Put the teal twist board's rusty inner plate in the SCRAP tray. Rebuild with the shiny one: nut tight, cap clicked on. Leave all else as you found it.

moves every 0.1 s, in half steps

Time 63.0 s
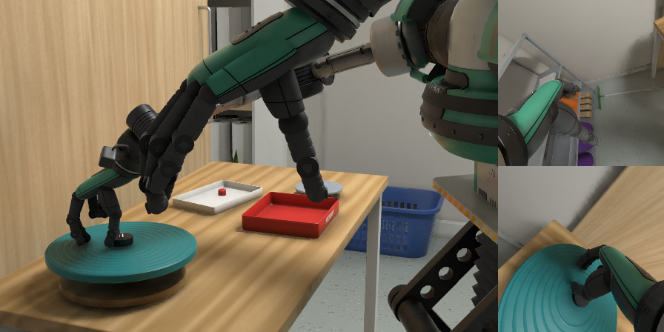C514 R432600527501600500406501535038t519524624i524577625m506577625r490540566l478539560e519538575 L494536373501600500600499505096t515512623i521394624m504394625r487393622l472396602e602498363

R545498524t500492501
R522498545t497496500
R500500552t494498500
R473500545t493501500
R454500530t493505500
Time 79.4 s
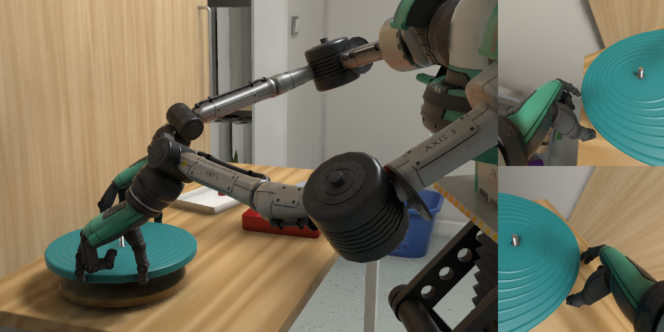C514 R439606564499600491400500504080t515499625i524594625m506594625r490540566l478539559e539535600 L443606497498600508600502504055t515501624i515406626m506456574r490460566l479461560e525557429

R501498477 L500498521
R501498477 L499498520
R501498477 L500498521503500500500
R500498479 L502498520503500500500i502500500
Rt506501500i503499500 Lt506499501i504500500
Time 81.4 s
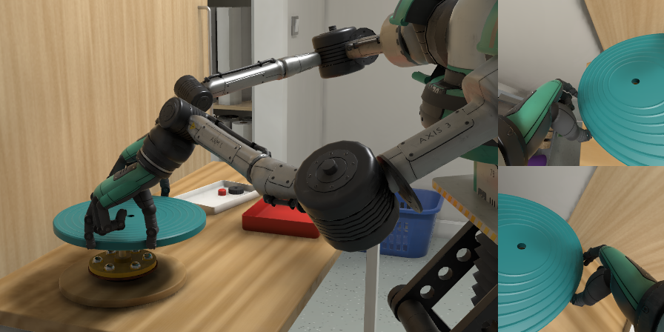C514 R446592563500600493400500506074t509504624i520596625m506590626r490540563l478540557e545529605 L449593501498600508600502507053t508499623i512407624m506456571r490459563l479461557e524554428

R607490501 L612490531e518526479
R608490502 L612492531
R609492500 L612494531
R609492500 L612496531
R608498499 L613500530
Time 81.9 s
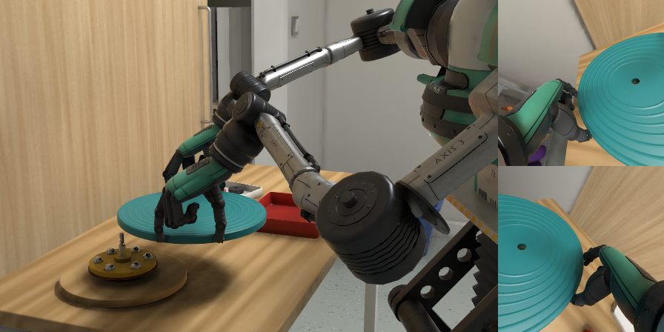C514 R473591567499600493400500506074t509504624i519596625m506590626r490540563l478540557e567520615 L476592506497600508600502507053t508499623i512407624m506456571r490459563l479461557e530562424

R605506499 L609508529e520522504
R595530499 L597530527e520524504
R582556496 L583556525e526528503
R566578493 L567578523
R553584493496496502500 L553582521
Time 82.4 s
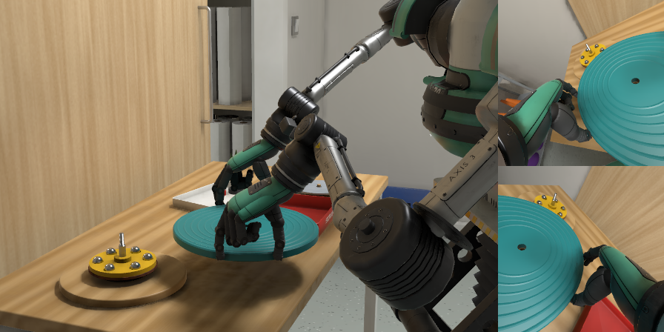C514 R495602571499600493400500506074t508504624i519596625m506590626r490540563l478540557e580513616 L498604510498600508600502507053t508499623i512407624m506456571r490459563l479461557e537569423

R542574488 L541574519
R533556486 L534556518
R523536485 L524534515
R516524484 L520520514
R510512482 L512510513
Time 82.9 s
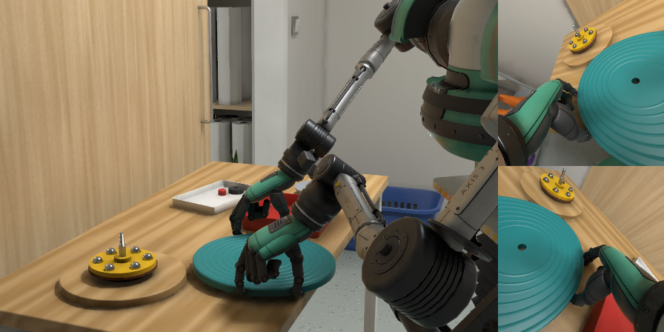C514 R502617572499600493400500506074t509504624i519596625m506590626r490540563l478540557e578515616 L505618511498600508600502506053t508499623i512407624m506456571r490459563l479461557e542574423

R506504484 L510504513e498498506
R504500483
hold
hold
R503500487t506501501i502497501m501500500 L504498508t507497502i503506502m500500499r500500499
R502500491t506496501i502500500m501504500r500500501l501499501 L505498504t507501502i503501502m500500501r500501501l500500501
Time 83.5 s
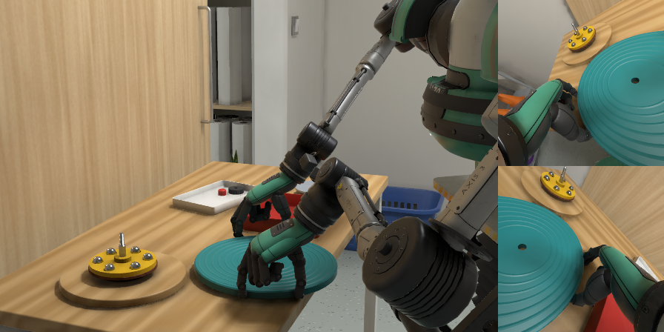C514 R502618572499600493400499506074t509504624i519596625m506590625r490540563l478540557e578515616 L506619511498600508600502506053t508499624i511406624m506456571r490459563l479461557e542573423

R501500496t506491500i502503500m501508500r500500502l500500502 L504498501t507506501i503496501m500500503r500500502l500500502
R500500500t506490500i503504500m500510500l500500502 L504500495t507507500i503494500r500500502
R499500504t507491500m500510500r500500502 L502500494t507507500i504495500r500500502l501500502
R500498506t507494500i503501500m500507500l500499501 L501498493i503497500
R500482506t506497500i503500500 L501480496t504502500
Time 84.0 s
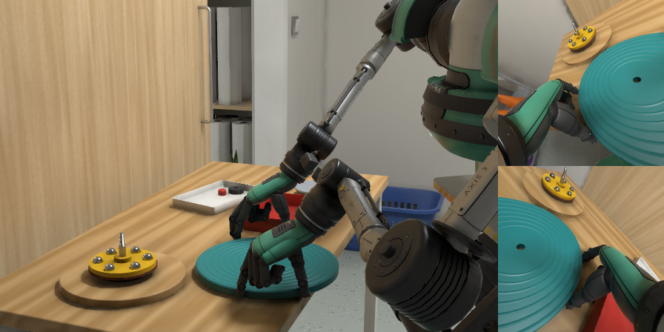C514 R502618573499600491400499504094t514492624i522601625m506602625r490540566l478539559e579515616 L506619510498600509600502505066t515508624i515399625m506456574r490460566l479461560e543573421

R500462503m501500500e526482501 L501462498
R500446500t503500500m500498500e533478499 L501446498t500499500i500501500
R500444500t500501500 L501444498t498498500i499501500
R500462500t498502500m500498500 L500460500
R500486500t497502500m500499500
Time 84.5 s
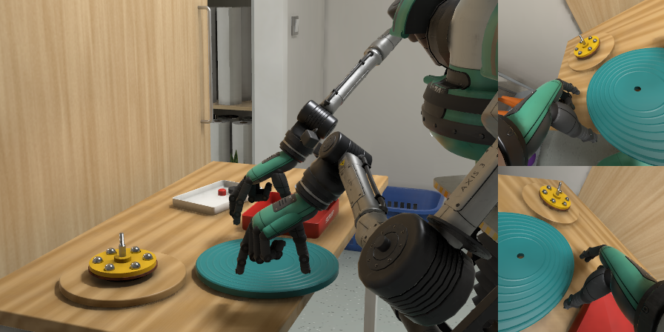C514 R503607573499600491400499504094t517492624i524601625m506601625r490540566l478539560e585510616 L506608509498600510600502505064t516507624i515400625m506456574r490460566l479461560e541572421

hold
hold
hold
hold
Rt500499500i499501500m499493500
Rt500497500i496502500m498475494
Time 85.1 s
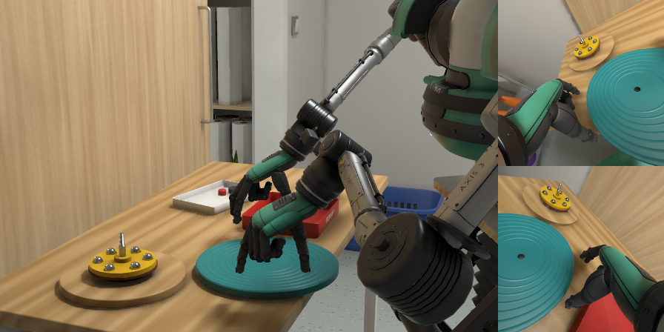C514 R502607573499600491400499504091t515493624i523602625m506595625r490540566l478539560e585510616 L506607509498600509600501505064t515507624i515400625m506456574r490460566l479461560e541572421

Rt500496499i493504499m499454475
Rt500496499i493503499m501454455
hold
Rm501492482
Rm500498493
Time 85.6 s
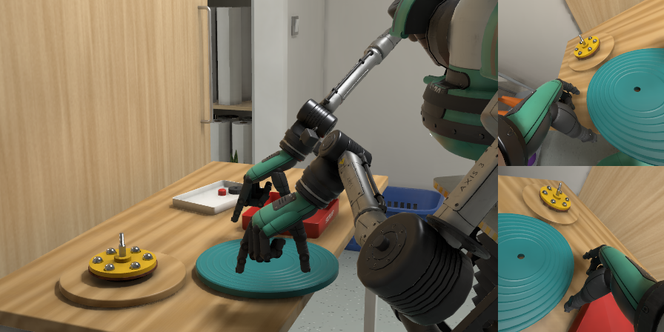C514 R502607573499600491400499504071t515488623i515605624m506544580r490540566l478539560e585510616 L506608509498600509600501505064t515507624i515400625m506456574r490460566l479461560e541572421

Rm500500494
R500496500t500502501i500498501 L500496500
R500482500501502498500t500508501i500492501 L501476498
R494464498501504498500t500512501i500489501 L500450494497500500500e482488503
R469446487503508500500t500513501i500488499 L495420478e474478494
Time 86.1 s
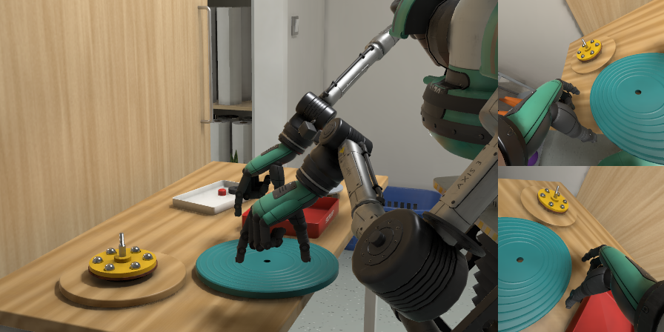C514 R502602573499600492400500506057t515497624i515595625m506544574r490540566l478539560e586509616 L506601509498600508600502505064t515507624i515400625m506456574r490460566l479461560e539571422

R442442472503510500500i500487490 L487404453496500499500
R429458454503512500500i500486483 L477416418
R429480438504512498500t500501497i501489485 L472442390496500499500
R426494433504512498500t500505493i501492493 L469462375496500499500e519468390
R422498434503512500500t500510485i500497498 L469468372496500499500e528460385
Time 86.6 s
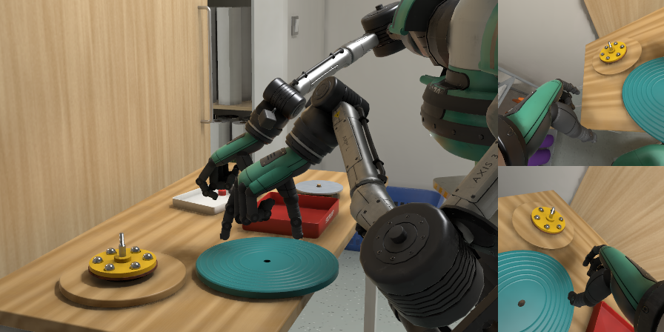C514 R484595560500600494401501517036t516508621i516575608m506544574r490540566l478539560e570519615 L500584484498600506600501505064t515507624i515400625m506456574r490460566l479461560e538564405

R418500439503512500500t500510484i500497500 L466470372496500499500
R416500438504512501500t501509489 L465470374496500499500
R416500438504512501500t500500502i501496499 L459470374496500499500
R416500438504512501500t500506501i501491497m500500498r500500498l501501498 L456470375496500499500
R417498441504512501500t500502498i500501500m500499500r499500500l501500500e409532437 L463472373496500499500e562430414
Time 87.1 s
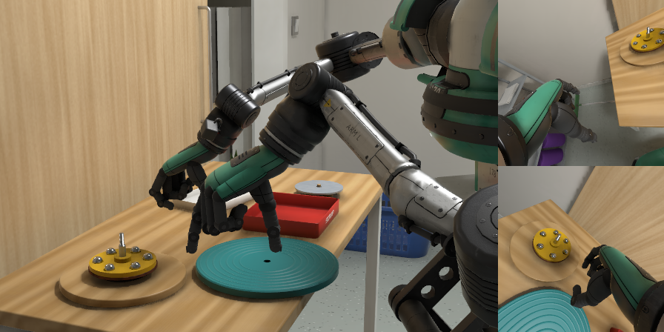C514 R463595544500600497404501527021t516519610i517567606m506544573r490540565l479539559e545533605 L491577452499600502600500505064t515507624i515400625m506456574r490460566l479461560e551552379

R418500439504512501500t500500496m500500501r500500501 L474472376496500499500
R418498439504512501500m500500501r500500501l500500501 L486474399
R421500442503510500500t501501499 L495482431
R438500456503508500500 L498492465
R456500471502506501500 L499498489498500499500
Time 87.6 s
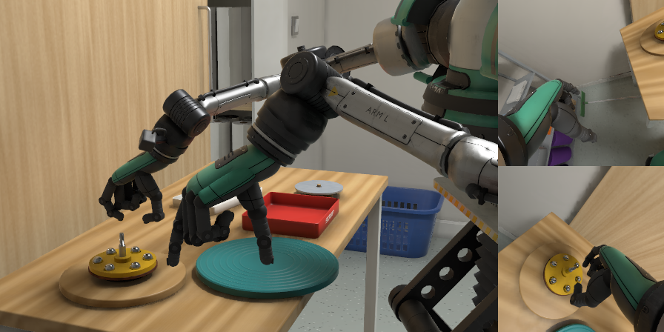C514 R444595530501600500407501536023t517520606i517573607m506544574r490540566l479539560e526538586 L488573433500600501600500505064t515507624i515400625m506456574r490460566l479461560e564538366

R478500486t500501500
R488500493
L502498501
hold
hold
hold
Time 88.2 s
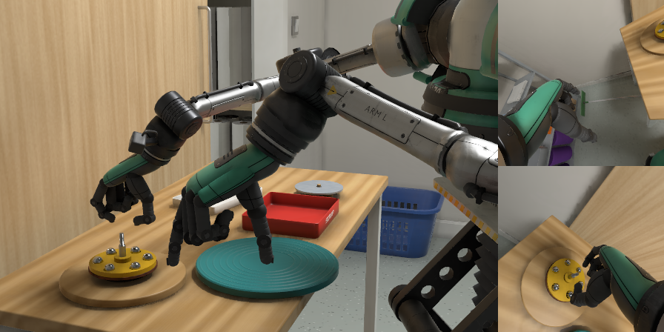C514 R442595529500600500407500536023t517521606i517573607m506544574r490540566l479539560e524539582 L488573433500600500600500505064t515507624i515400625m506456574r490460566l479461560e564538366

R495520503
R491542505
R491564505e496516486
R493570502
R497562500
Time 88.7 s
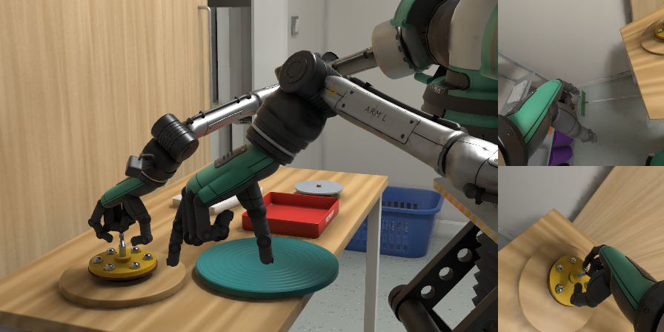C514 R440605530500600500407500537022t517521606i517573607m506543572r490540566l479539560e523542580 L488573433500600500600500505064t515507624i515400625m506456574r490460566l479461560e564538366

R503550497t500503500i500497500
R501532498t501508500i501492500
R503520497t500506500i500499500
R503518497t500502499i500498499m500500503r500500499l500500499
Rt500504498i501497498m501500500r500500497l500500497
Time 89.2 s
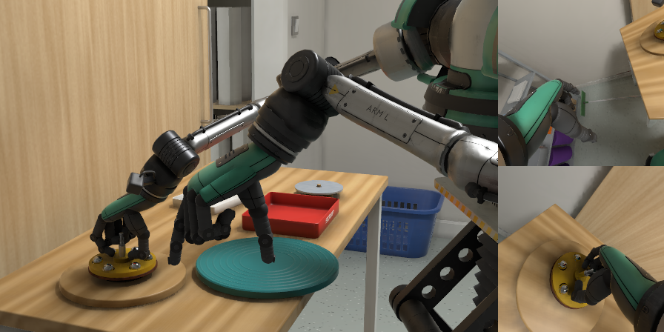C514 R440611530499600499407500537016t517526607i517569607m506544570r490540566l479539560e524544579 L488572433500600500600500505064t515507624i515400625m506456574r490460566l479461560e564538366

Rt500505498i501495498m500500498l501500497
Rt500506498i500495499m500500498r500500497l501501497
Ri500496500m500500497r500500497
Rm500500497r500500497l500500498
Rm500500497r500500497l500500498
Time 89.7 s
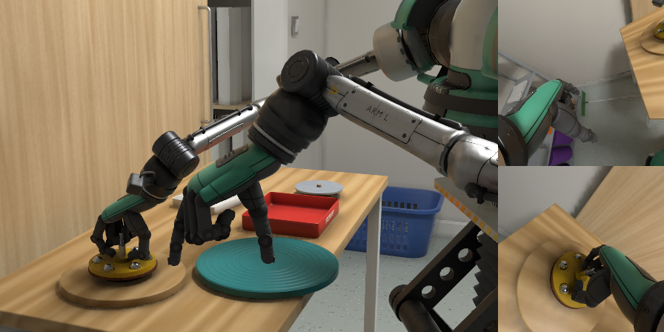C514 R440611530500600499407500537015t517526605i517567606m506545566r490540561l479540555e524544579 L488573433500600500600500505064t515507624i515400625m506456574r490460566l479461560e564538366

Rm500500497r500500497l500500498
Rt501505499r500501497l500501498
R501510498
R501504498
R501498498i501495498r499501499l500501498
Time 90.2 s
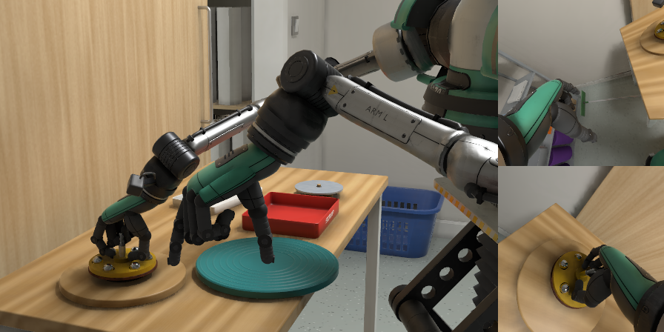C514 R440612530500600499407500536015t517527606i517567607m506545564r490541557l479541552e524544579 L488573433500600500600500505064t515507624i515400625m506456574r490460566l479461560e564538366

R501492498
R500484497
R500476497r500502499
R498468499t500506498i501494498
R498462499
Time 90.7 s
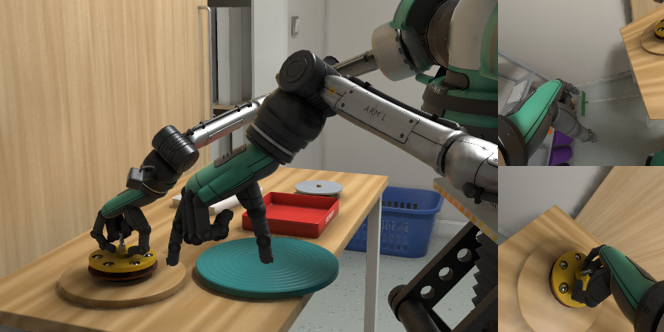C514 R440608530500600499407500536014t517527606i518567607m506545563r490543556l478542551e524543580 L488573433500600500600500505064t515507624i515400625m506456574r490460566l479461560e564538366

R498458499
R500456500t501505498
R500456500t501506498
R502458501t501505498e496478507
R512464505501496498500t500503499i500497499
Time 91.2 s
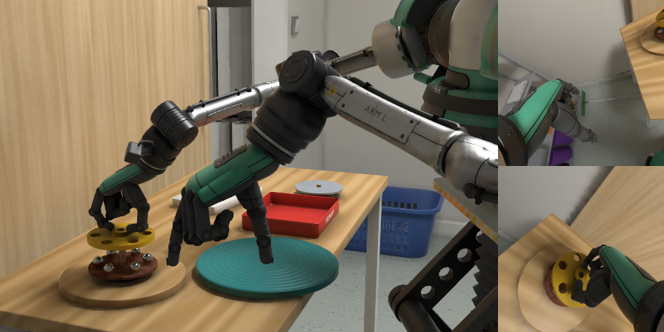C514 R440598530500600500407500536014t518527607i518567607m506545563r490543556l478542551e523539582 L488573433500600500600500505064t515507624i515400625m506456574r490460566l479461560e564538366

R529468509501492498500m500500501r500499501l501500501
R564480520500486500500m500499502r500499502l501499502
R593486529500480500500t500504499i501496499r500500501
R609494534498476499500t500505498i501495498m500500499l500501500
R614498533498476499500r500501499l500501499
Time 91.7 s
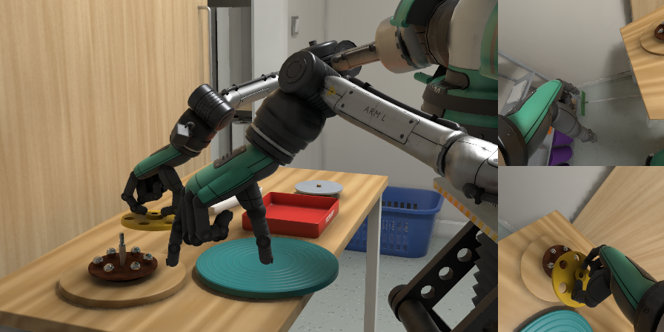C514 R457593535500600500403500523014t518527607i518567607m506544564r490543557l479541552e535536596 L488573433500600501600500505064t515507624i515400625m506456574r490460566l479461560e564538366

R614502533498476499500t500506498i501494498
R609512532500476497500r500500499
R592540527500476497500t500507497i501493497
R571570521500476497500t500507498
R541572511498482499500e527496512
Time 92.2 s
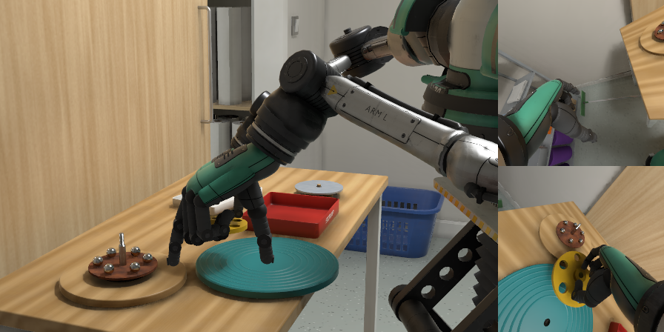C514 R481600542500600500400500503014t517527607i517567608m506545563r490543556l478542551e554531609 L488573433500600501600500505064t515507624i515400625m506456574r490460566l479461560e564538366

R515554504498488499500
R502530501500494500500
R501516498500496500500
R501506498
hold
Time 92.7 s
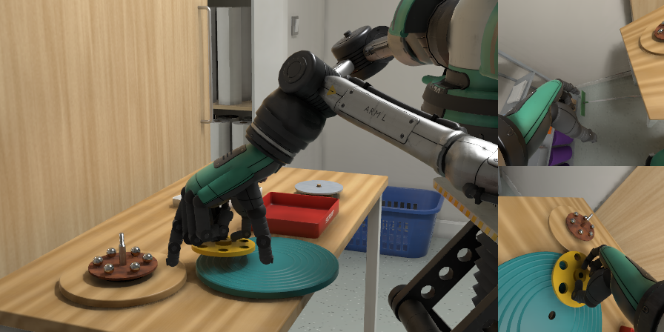C514 R483609543500600500400500496014t517527607i517566607m506545563r490543556l478542551e555531610 L488573433500600500600500505064t515507624i515400625m506456574r490460566l479461560e564538366

hold
hold
R500514500
R502528501
R503534500
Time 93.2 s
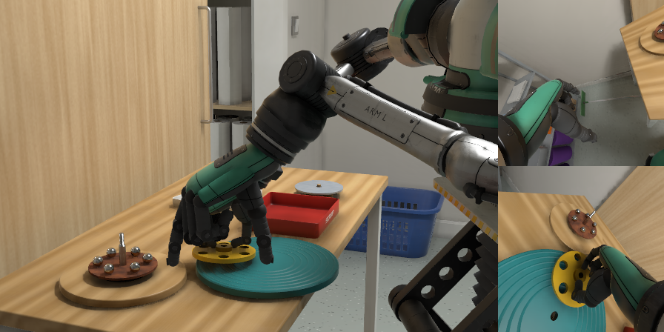C514 R483613543500600500400500496014t517527607i517566607m506545563r490543556l478542551e554532609 L488573433500600500600500505064t515507624i515400625m506456574r490460566l479461560e564538366

R503528500
R500518500
R500512500t501505498i501495498
Rt500502500i500498500
R502514501t500500501i500500501
